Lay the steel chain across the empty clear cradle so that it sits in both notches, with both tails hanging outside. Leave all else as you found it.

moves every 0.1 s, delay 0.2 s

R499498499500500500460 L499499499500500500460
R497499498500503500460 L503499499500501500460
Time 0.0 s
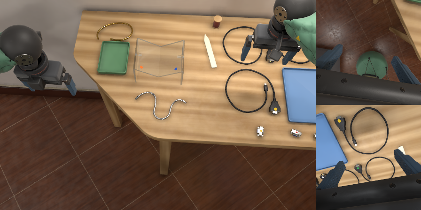C566 R575683369500600500401500511110e630645256 L422688346500600500599500489110e308649293

R492501497500508500460 L507500500500503500460
R484504495500516500460 L516503502500506500460
R475507493500524500461 L524506503500508500465
R468509490500532500500 L532508504500511500500
R463511489500536500500e492499512 L537509505501513500500e533503525
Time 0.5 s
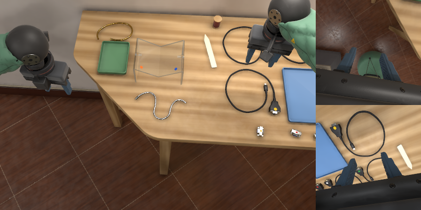C566 R571684368500600500404500528045e630645256 L427689347500600500599500483042e311649296

R461512488500539500500e490497513 L539509505501514500500e534501525
R461511488500539500500 L539509505500513499500
R461511488500540500500 L539509505500513499500
R461511488500539500500 L539509505500513500500
R461511488500539500500e487499517 L539509505501514500500
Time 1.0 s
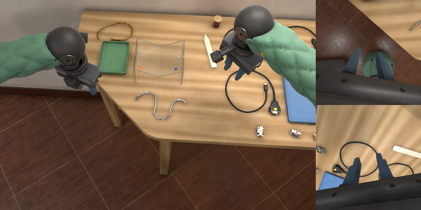C566 R554691363500600500437500577035e627644260 L445694350500600500593500463035e326649308

R461511488501539500500e486497517 L539509505501514499500
R462512489501538500500e485497518 L537510504500513499500
R462515489500537501500 L537513504500512500500
R464519489500533501500 L535515504501511500500e535509515
R468522490500528500500 L532517505501510499500e533510513
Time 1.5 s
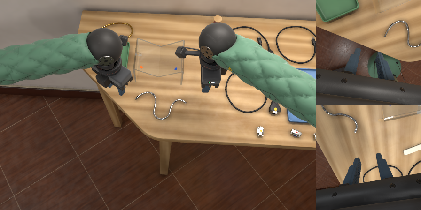C566 R532699356501600500510500600035e622642266 L467700354500600499580500440035e344652318

R475519492500521500500 L524515503500508499500
R482513494500514500500 L516511501500505500500
R490507496500508500500 L508506500
hold
hold
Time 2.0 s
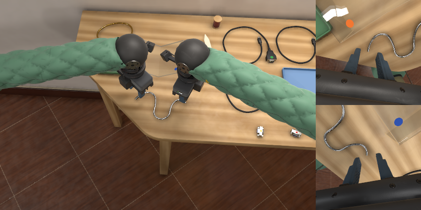C566 R519708352500600500548500588035e617643273 L481708356499600500570500429035e358655324

L499498499
hold
hold
R498498499 L498497499
R498497499
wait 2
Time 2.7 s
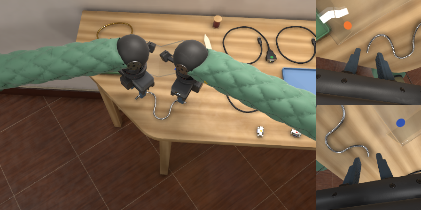C566 R518709352500600500549500587035e616643273 L481709356500600500570500429035e359655324

hold
R499506499500501500485 L499506499500501499485
R499513499 L499513499500502499500
R498520499 L498520499
R498520500 L499520499500501500500
R499516499500501500500e496507506 L499516499
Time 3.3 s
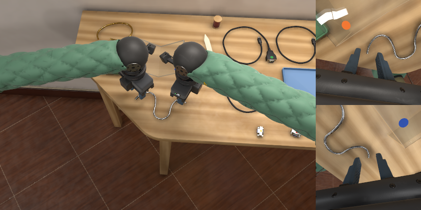C566 R518712352500600500550500587026e616644274 L481711356500600500569500428027e358657324

R499508499e498506504 L499508499
R499501499501500500500e497504504 L499502499
L499500499
hold
hold
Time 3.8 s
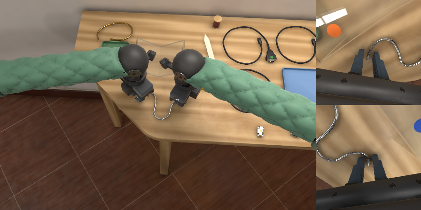C566 R518719352500600500550500586020e616647274 L481719356500600500569500427020e358661324

R499500499500500500480 L499499499500500500480
hold
hold
hold
R499499499
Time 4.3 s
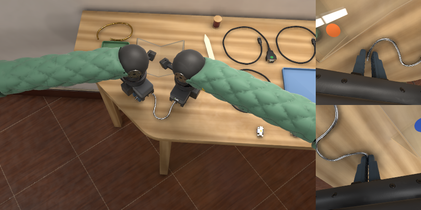C566 R518719352500600500550500587004e616647274 L481719356500600500569500427005e358661324

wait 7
R500496499 L499495500500501500500
R501491500500499500500 L498491500501503499500e500499500
R503483502500496501500 L494483502501508498500e495495498
R505477504501492502500 L490477504501513497500
R508473506501489504500 L487473507501518497500
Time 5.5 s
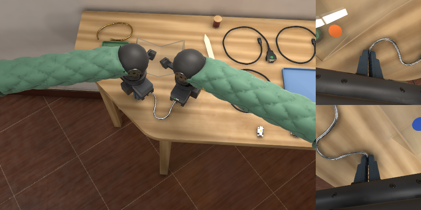C566 R518718352500600500550500587004e616646274 L481718356500600500568500427005e358661324

R510471508501488504500 L485471508502523496500
R512470509502487505500 L483470510502525495500
R511469508502486505500 L482470509502526495500e484498494
R512470508501486504500 L482471509501525496500e488496495
R511471510501486504500 L484470510502524496500
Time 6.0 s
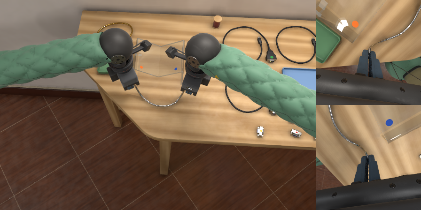C566 R523704356493600501532501595004e620645270 L474704360508600502538499407005e350657321

R510472515501488504500 L486472515501521496500
R510472521501490504500e492498509 L488472522501517496500
R508478528501494503500e487498515 L493479529501510497500
R506484535e482499520 L497484535501505498500
R503493535e479503524 L500492535
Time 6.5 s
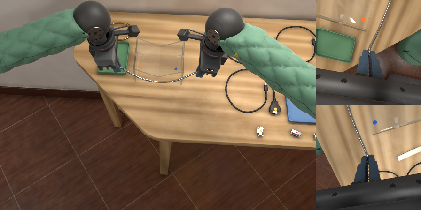C566 R529690363485599500509501600004e621643268 L466690368515599499498499400005e344655318

R502499530501500500500e480504523 L501499531
R501501522e484504518 L501501522501500499500
R501499513 L500500512
R500498505 L499498505
L499498501
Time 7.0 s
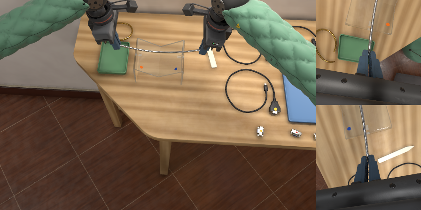C566 R531687380483598501507500600004e613642276 L466686385517598498493500400005e350654321

R499499499
hold
hold
R499498499
hold
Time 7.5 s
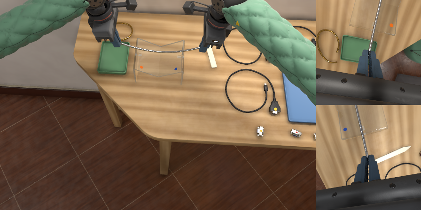C566 R531687382483599501507500600004e613642277 L466686386518598499493500400005e350655321

hold
hold
R499501499 L499502499
R499505499 L499506499
R499510499500499501500 L499511499
R498514499 L498513499
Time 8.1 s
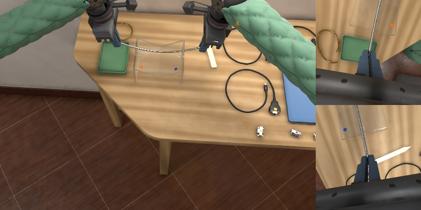C566 R531687382483599501507500600004e613643277 L466687386518598499493500400005e350655321

R499515499500500501500 L498514498499500499500
R499514499500500501500 L499514498499500498500
R499513499500500502500 L500514499500500498500e501510501
R498514499500500503500 L500514499500500497500
R497515499501500505500 L501515499500500495500
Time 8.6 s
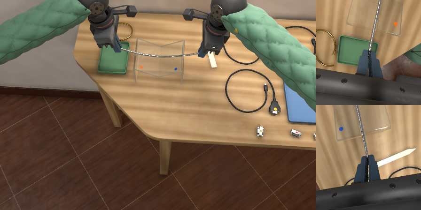C566 R531694382481598501506500600004e614647277 L466694386519598498494500400005e349659321

R496516499501500507500e502517502 L503517499500500492500
R493517500501500510500e503521501 L506518498499500489500
R490516500501500512500e502523502 L508515498499500488500
R490512500501500511500 L508513498499500489500
R493506499501500508500 L506506499500500492500
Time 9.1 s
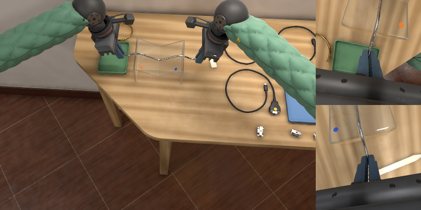C566 R530702382473596501506500600004e617654276 L467702386527596498493500400005e345666320

R496502499500500504500 L502502499500500496500
hold
hold
hold
R499498499500500500540 L500498499500500500540
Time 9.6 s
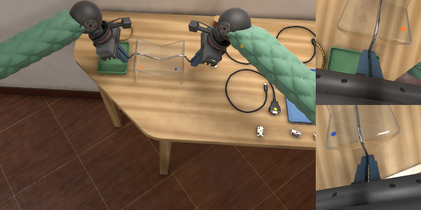C566 R527708382459591502506500600004e618659275 L470708386540591497493500400005e342673319

R499498499500500500540 L500498499500500500540
R499498499500500500540 L499499499500500500540
R499498499500500500524 L499499499500500500524
hold
hold
hold
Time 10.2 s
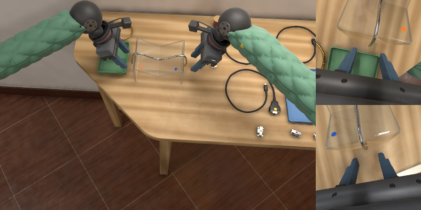C566 R527708382459591502506501600044e618659275 L470708386540592497493500400050e343673319

hold
hold
hold
hold
hold
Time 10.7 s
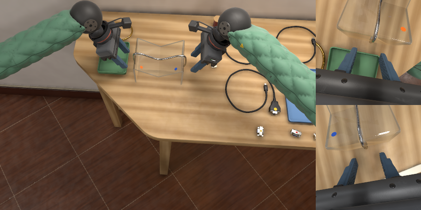C566 R527708382459591502506501600050e618659275 L470708386540592497493500400050e343673319

R501496499 L498495499
R505491498501500500500 L495491500
R509481498 L490482500
R511470498 L487471500
R511460498500500499500 L487459499500499500500
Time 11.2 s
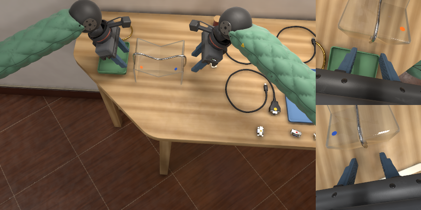C566 R528706382459591502506500600050e619659274 L470706386540592497493500400050e342672319

R510452498e495482503 L488451500e504480500
R507454498500500499500 L491454500500500501500e506479502
R504463499 L494465499e508485503
R502478499500500499500 L497479499
hold
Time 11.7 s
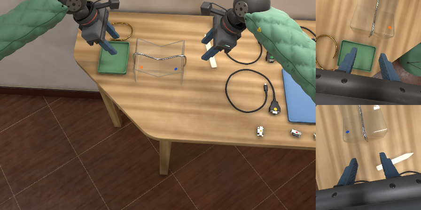C566 R533689382460592503506500600050e620650271 L464688386540592498494500400050e340663317

L499497500
R499499499
hold
hold
hold
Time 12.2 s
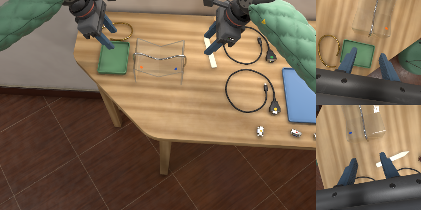C566 R534681382461592503506500600050e619648271 L463681386539592497494500400050e340661317

R499498499
hold
hold
R499498498
hold
R499498499
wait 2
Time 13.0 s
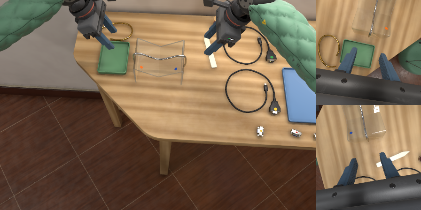C566 R534681381461592503506500600050e619648271 L463681386539592497494500400050e340661317

hold
hold
hold
hold
hold
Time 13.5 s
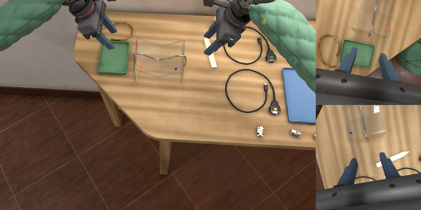C566 R534681381461592503506500600050e619648271 L463681386539592497494500400050e340661317

hold
hold
hold
hold
hold
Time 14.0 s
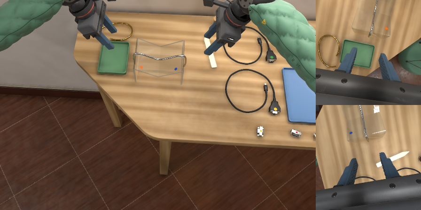C566 R534681381461592503506500600050e619648271 L463681386539592497494500400050e340661317

done
